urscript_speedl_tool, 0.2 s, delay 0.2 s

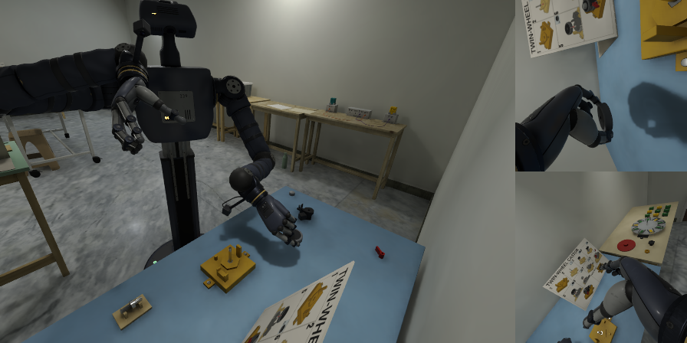R -185 134 447, 76 60 -26, -40 11 -91, 96, tips 15 -12 123, 21 106 124, 4 106 125, -13 107 122, -28 104 102. L 123 464 532, 73 66 16, -22 0 98, 33, tips 15 -15 124, 15 -83 126, 6 -45 62, -10 -43 56, -22 -41 51. Base. Camera 549, 2 44 90, 100 -5 0

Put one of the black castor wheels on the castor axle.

speedl(in_tool([0.000, 0.000, 0.000, 0.00, 0.00, 0.00]), a=5) # right
rq_move(0) # right
set_thumb([0.000, 0.000, 0.000]) # right
set_index([0.000, 0.000, 0.000]) # right
set_middle([0.000, 0.000, 0.000]) # right
set_ring([0.000, 0.000, 0.000]) # right
set_little([0.000, 0.000, 0.000]) # right
speedl(in_tool([0.121, -0.019, -0.191, 0.14, 0.05, 0.15]), a=5) # left
rq_move(206) # left
set_thumb([0.000, 0.000, 0.000]) # left
set_index([0.000, 0.000, 0.000]) # left
set_middle([0.000, 0.000, 0.000]) # left
set_ring([0.000, 0.000, 0.000]) # left
set_little([0.000, 0.000, 0.000]) # left
set_base([0.000, 0.000, 0.00])
